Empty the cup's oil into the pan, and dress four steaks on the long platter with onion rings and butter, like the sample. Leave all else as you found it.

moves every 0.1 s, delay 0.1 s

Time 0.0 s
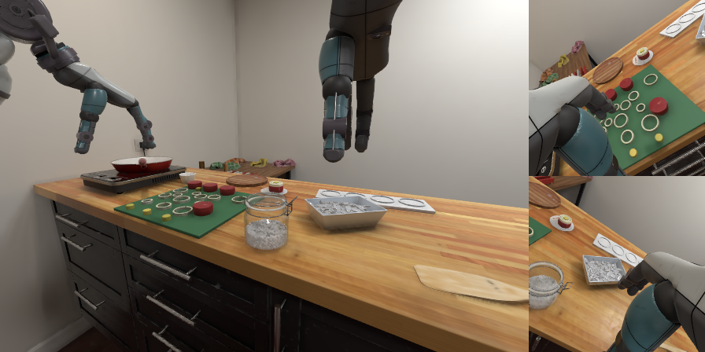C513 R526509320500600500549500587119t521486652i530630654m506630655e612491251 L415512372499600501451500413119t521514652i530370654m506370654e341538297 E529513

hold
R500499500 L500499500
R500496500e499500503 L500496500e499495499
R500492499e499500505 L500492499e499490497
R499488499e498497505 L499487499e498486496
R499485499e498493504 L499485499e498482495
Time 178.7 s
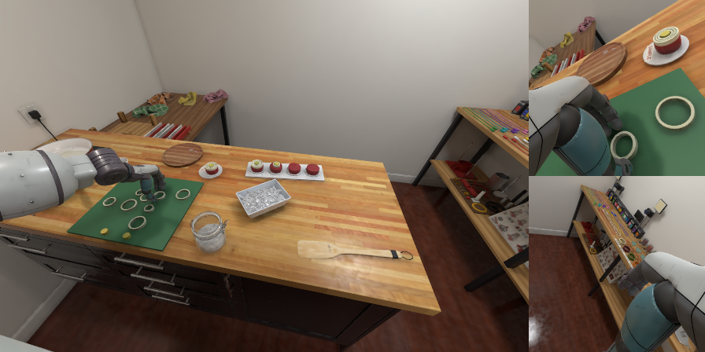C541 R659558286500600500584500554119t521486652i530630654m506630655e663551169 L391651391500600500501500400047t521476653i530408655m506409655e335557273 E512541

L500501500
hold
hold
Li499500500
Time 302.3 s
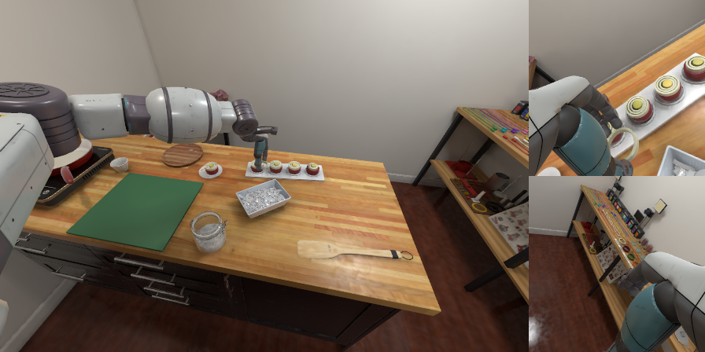C541 R659558286500600499584500554119t521486652i530630654m506630655e663551169 L501631417504599488479489403048t521477653i530407655m506411655e400547339 E512541

L554502516498503498500e550506517
L554505515498503499500e552508515
L554505516499503499500e553509513
L555504516499503499500e555509510
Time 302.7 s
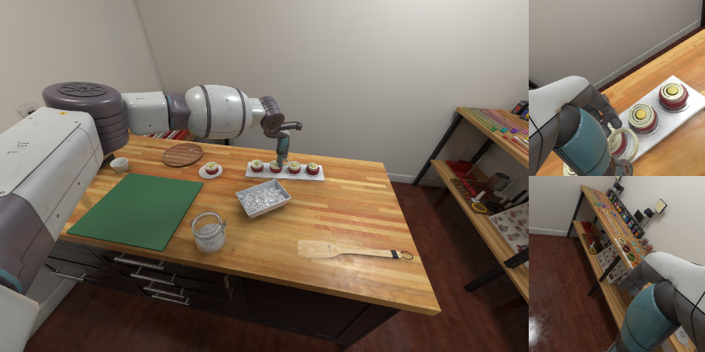C541 R659558286500600499584500554119t521486652i530630654m506630655e663551169 L520632423505599485475486404048t521477653i530407655m506411655e416549345 E512541

L554505516499503499500e556511508
L553505515499503499500e558512505
L550504515499502499500e556512501
L538509511500502499500e545512499
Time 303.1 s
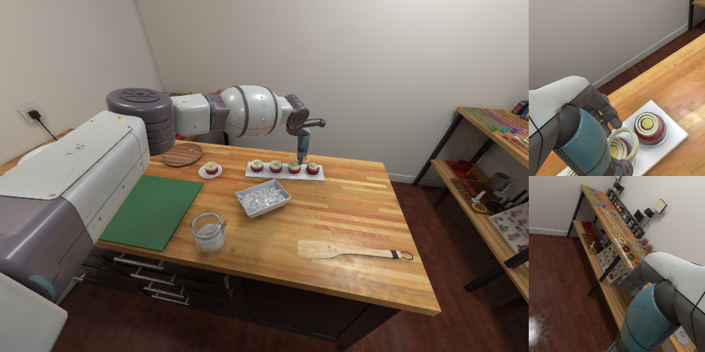C541 R659558286500600499584500554119t521486652i530630654m506630655e663551169 L542634429505598482471484406048t521477653i530407655m506411655e439553348 E512541

L523517507500501499500e530513498
L508518503
L501513502
L498507501
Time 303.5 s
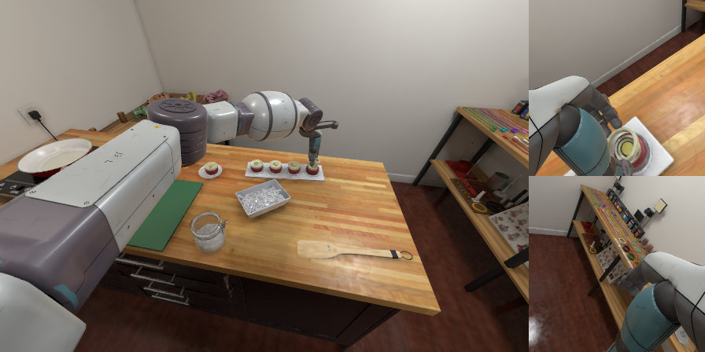C541 R659558286500600500584500554119t521486652i530630654m506630655e662551169 L553639432506598480469483406048t521477653i530407655m506411655e453558348 E512541

hold
hold
Lt499496500
hold
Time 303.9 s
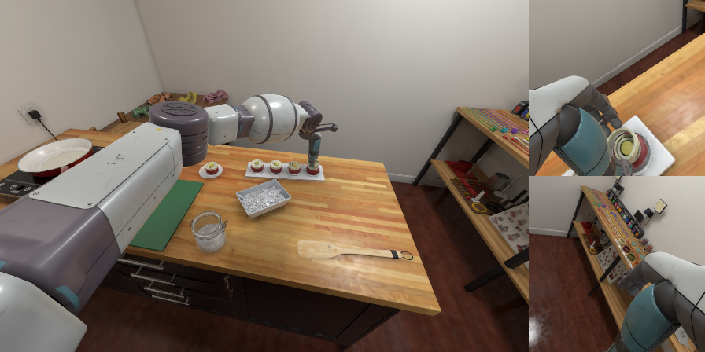C541 R659558286500600500584500554119t521486652i530630654m506630655e663551169 L553641433506598481469484406048t521477653i530407655m506411655e453559348 E512541

hold
hold
L500501501
L500503501
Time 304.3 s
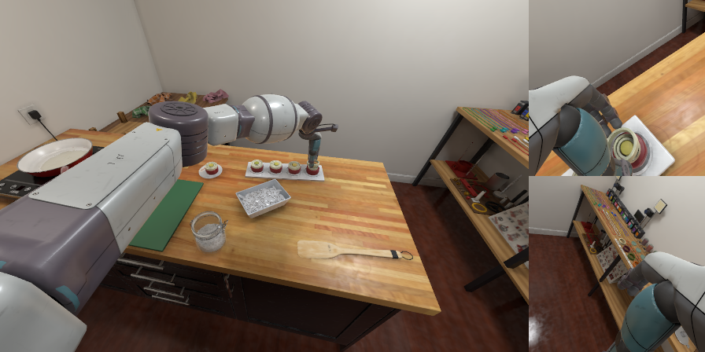C541 R659558286500600500584500554119t521486652i530630654m506630655e663551169 L553641432506598481469484406048t520477654i530407655m506411655e453559348 E512541

L500504500
L500504500
L500502499
L500501498
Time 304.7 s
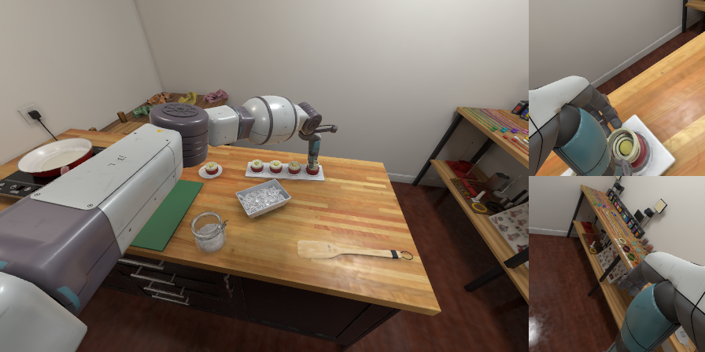C541 R659558286500600500584500554119t521486652i530630654m506630655e663551169 L553642433506598481469484406048t520477654i530407655m506411655e454560348 E512541

L501501498
L502501498
L502501497502500501500
L500501497504500501500
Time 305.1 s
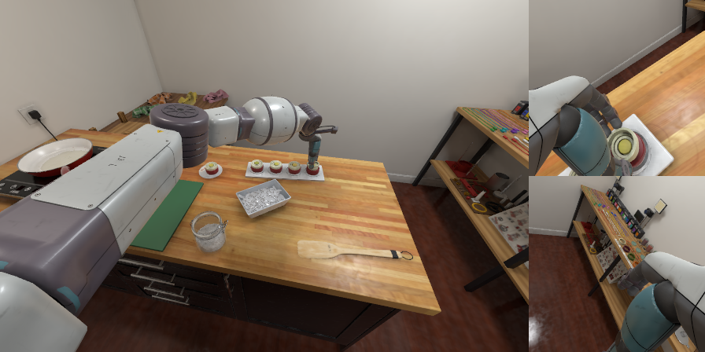C541 R659558286500600500584500554119t521486652i530630654m506630655e663551169 L554643432506598481469484406048t520477654i530407655m506411655e454561348 E512541

L500501497506500502500
L500502497507500503500
L502501496508500503500
L501501497507500502500
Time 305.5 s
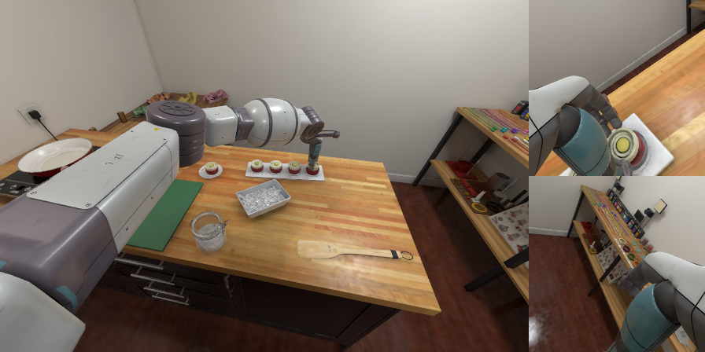C541 R659558286500600500584500554119t521486652i530630654m506630655e663551169 L554643431504599488469490405048t520477654i530407655m506411655e452559348 E512541

L501502497506500502500
L501503498506500502500
L501503499
L500502501502500501500
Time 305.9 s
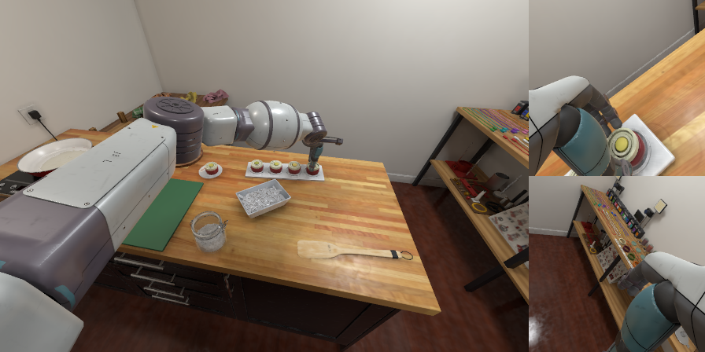C541 R659558286500600500584500554119t521486652i530630654m506630655e663551169 L554644430500600499470499405048t520477654i530407655m506411655e451558348 E512541

L499501503e502497500
Lt501496499
L500501501
hold
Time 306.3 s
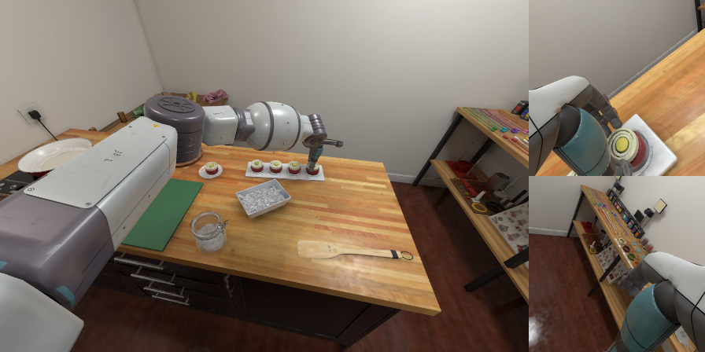C541 R659558286500600500584500554119t521486652i530630654m506630655e663551169 L554644431500600500470500405048t520477654i530407655m506411655e451557348 E512541

hold
hold
Lt500498500i500501500m500501500
L500501500t500500501i500501500m500501500
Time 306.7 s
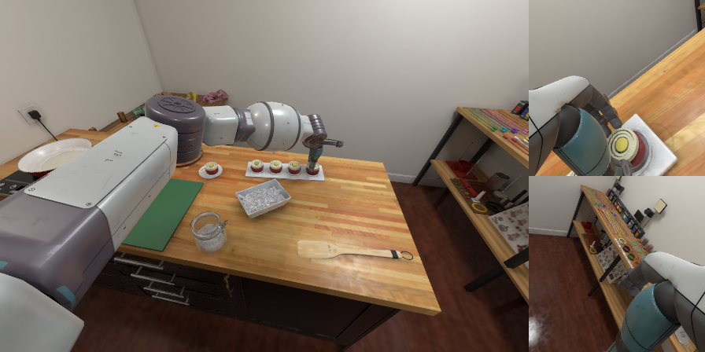C541 R659558286500600500584500554119t521486652i530630654m506630655e663551169 L554645431500600500470500405048t521477653i530407655m506411655e451557348 E512541

Lt500501500i500499500m500499500
hold
Lt500501499i500498500m500498500
L500498500i500498500m500498500
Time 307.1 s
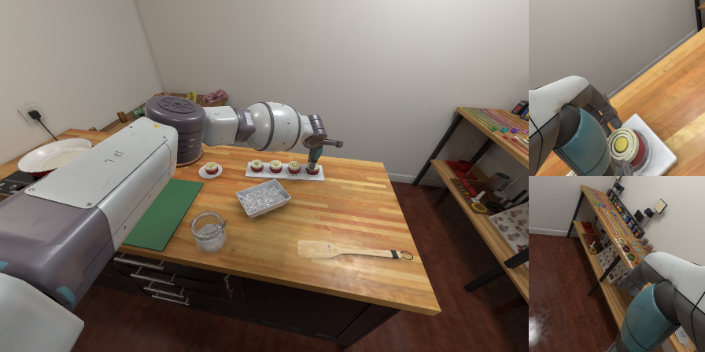C541 R659558286500600500584500554119t521486652i530630654m506630655e663551169 L554645431500600500470500405050t521479653i530406655m506410655e451557348 E512541

L500490500t500505500i500495500m500495500
L500479500t500508500i500492500m500489500
L498466500t501510500i500490500m500487500
L495457499t501509500i500491500m500488500e488474501
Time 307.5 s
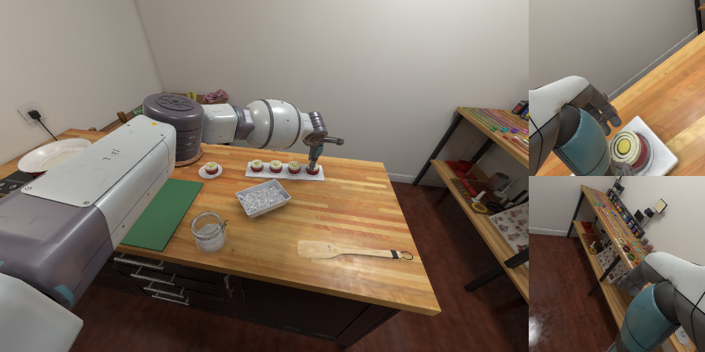C541 R659558286500600500584500554119t521486652i530630654m506630655e663551169 L554641431500600500470500405060t521483653i530401655m506405655e450555348 E512541

L486453499t500505500i500496500e480470501
L477454498t500502500e471471500
L466462496e461477498
L459469495e456480496
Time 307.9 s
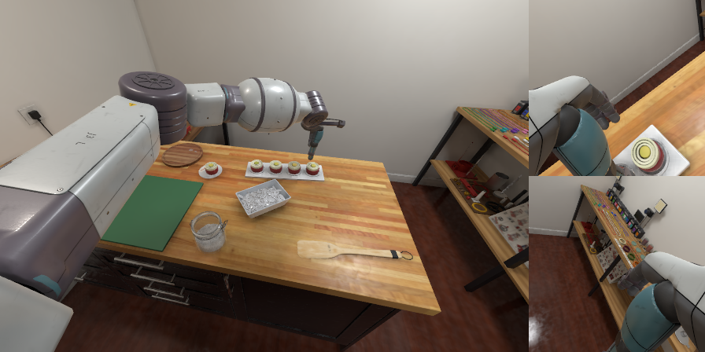C541 R659558286500600500584500554119t521486652i530630654m506630655e663551169 L549623430500600500470500405078t521491653i530393655m506393655e442545349 E512541

L453474495e453483493
L451478495e452486492
L451479495e452487490
L452480494e454488488
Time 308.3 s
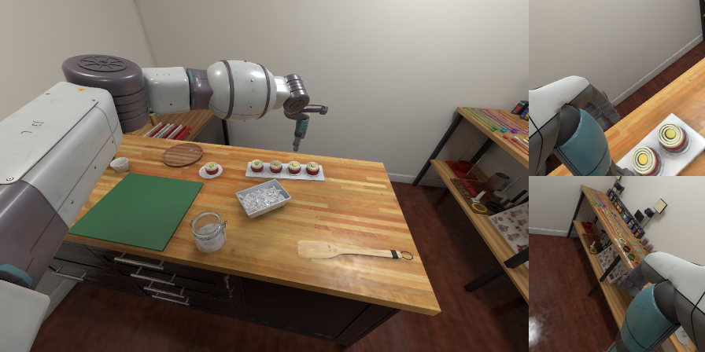C541 R659558286500600500584500554119t521486652i530630654m506630655e663551169 L531612428500600501470501405078t521491653i530393655m506393655e424537346 E512541

L454478495e457488487
L457479495e461489486
L465487496e470494489
L475489498e479495491
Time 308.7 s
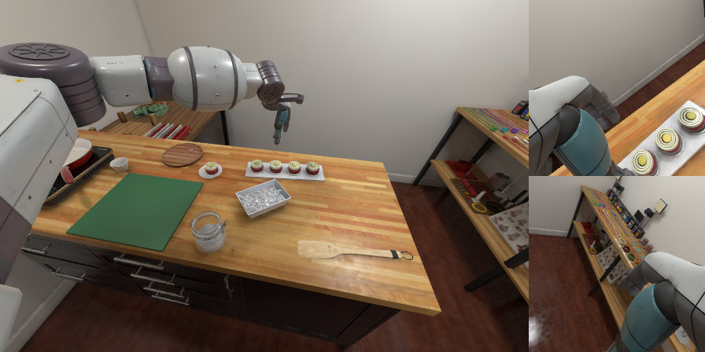C541 R659558286500600500584500554119t521486652i530630654m506630655e663551169 L513604426500600500470500405078t521491653i530393655m506393655e407533341 E512541

L488494499
hold
hold
L501500501500500500500
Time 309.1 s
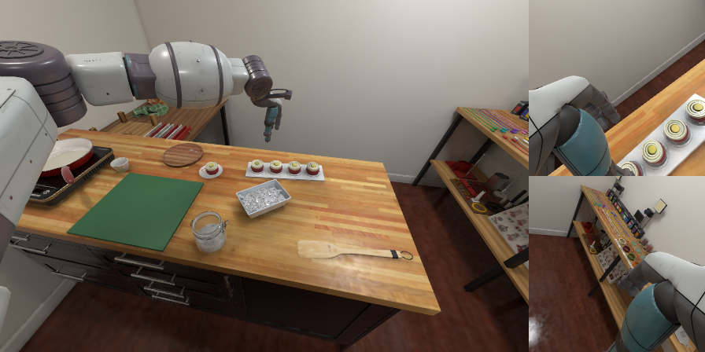C541 R660558286500600500584500554119t521486652i530630654m506630655e663551169 L506601425500600500470500405078t521491653i530393655m506393655e401532339 E512541

hold
L499500500
hold
hold
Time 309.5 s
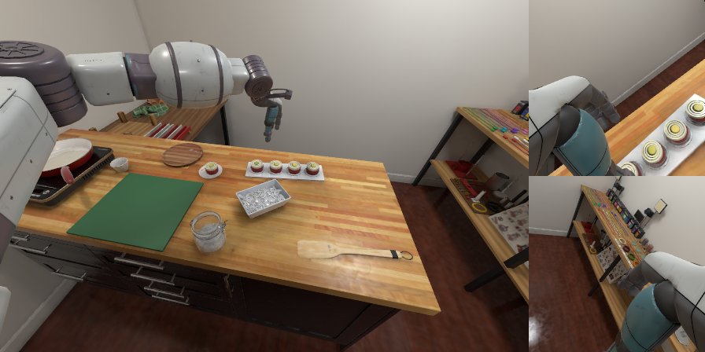C541 R659558286500600500584500554119t521486652i530630654m506630655e663551169 L506601425500600500470500405078t521491653i530393655m506393655e401532339 E512541

hold
hold
hold
hold
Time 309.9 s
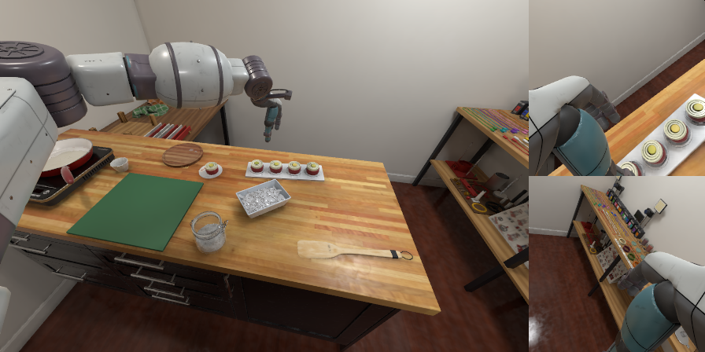C541 R659558286500600500584500554119t521486652i530630654m506630655e663551169 L506601425500600500470500405078t521491653i530393655m506393655e401532339 E512541

hold
hold
hold
hold
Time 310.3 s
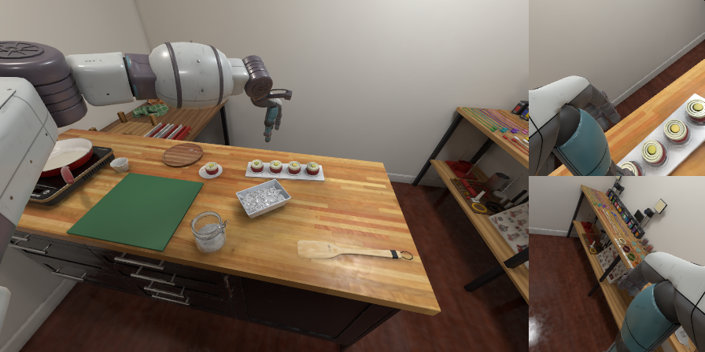C541 R659558286500600500584500554119t521486652i530630654m506630655e663551169 L506601425500600500470500405078t521491653i530393655m506393655e401532339 E512541

hold
hold
hold
hold
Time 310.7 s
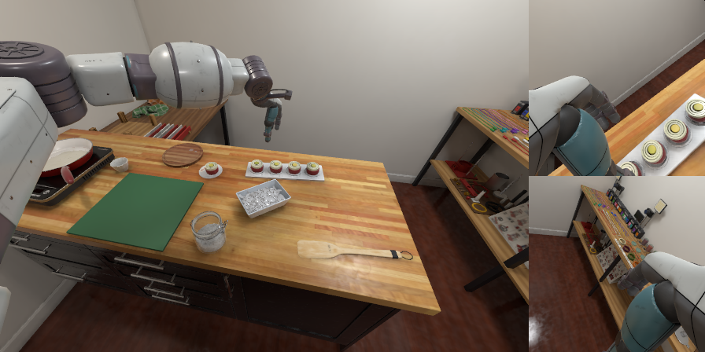C541 R659558286500600500584500554119t521486652i530630654m506630655e663551169 L506601425500600500470500405078t521491653i530393655m506393655e401532339 E512541

done
